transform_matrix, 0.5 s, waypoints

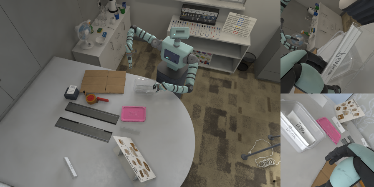R 387 -321 1243, 0 0 -100, 79 62 0, 64, tips 13 1 105, 18 77 106, 4 77 106. L 480 81 1217, 22 -16 -96, 51 86 -2, 28, tips 13 -18 105, 18 -59 105, 3 -58 105. Base. Camera 1437 661 2758, -44 -36 -82, -61 79 -2
right matrix: -0.618 0.786 0.001 0.387 0.786 0.618 0.000 -0.321 -0.001 0.001 -1.000 1.243; gripper: 0.064; thumb: 0.013 0.001 0.105; index: 0.018 0.077 0.106; middle: 0.004 0.077 0.106
left matrix: -0.833 0.509 0.219 0.480 0.484 0.861 -0.158 0.081 -0.269 -0.025 -0.963 1.217; gripper: 0.028; thumb: 0.013 -0.018 0.105; index: 0.018 -0.059 0.105; middle: 0.003 -0.058 0.105
base: 0.000 0.000 0.000

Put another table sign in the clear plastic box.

right matrix: -0.618 0.786 0.001 0.386 0.786 0.618 0.000 -0.322 -0.001 0.001 -1.000 1.243; gripper: 0.063; index: 0.018 0.078 0.106; middle: 0.004 0.078 0.106
left matrix: -0.576 0.813 0.090 0.427 0.771 0.576 -0.271 -0.082 -0.272 -0.086 -0.958 1.197; gripper: 0.013; thumb: 0.014 -0.032 0.102; index: 0.018 -0.049 0.103; middle: 0.004 -0.054 0.104
